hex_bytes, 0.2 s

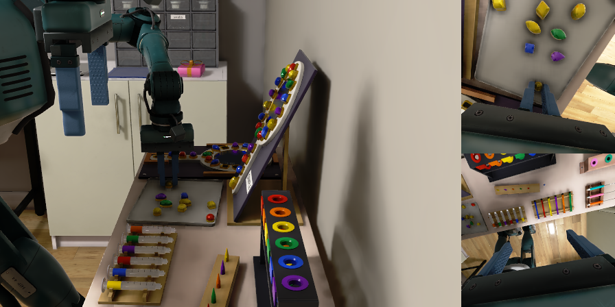R -162 169 590, 0 100 0, 1 0 -100, 110. L -133 467 1076, 0 100 0, -99 0 -15, 15. Base. Camera 1290, 0 35 94, 100 -1 0

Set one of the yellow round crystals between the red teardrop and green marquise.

8008008008008008000007FA7FB797800800800FFF800800800
